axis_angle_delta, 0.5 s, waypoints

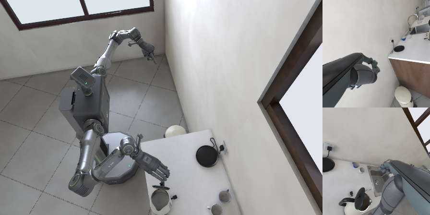R 485 -596 493, 9 -9 -99, 84 -52 12, 114, tips 18 -29 138, 25 140 138, 5 141 139, -15 141 135, -34 138 111. L 510 345 408, 9 -25 -96, -85 49 -20, 0, tips 39 -93 113, 34 -126 148, 6 -48 76, -12 -45 70, -26 -45 65. Camera 516 -1014 1760, 3 55 -84, 100 -9 -3

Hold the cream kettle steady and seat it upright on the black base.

right position: 2.3 -2.7 -14.1; rotation: -0.06 -0.53 -0.85 35.9; thumb: 0.0 0.0 0.0; index: 0.0 0.0 0.1; middle: 0.0 -0.1 0.0; ring: 0.0 0.0 0.0
left position: 8.8 -12.7 -3.6; rotation: -0.09 -0.12 -0.99 22.6; thumb: 0.0 0.0 0.0; index: 0.1 -0.5 -0.3; middle: 0.0 0.0 0.0; ring: 0.0 0.0 0.0; little: 0.0 0.0 0.0
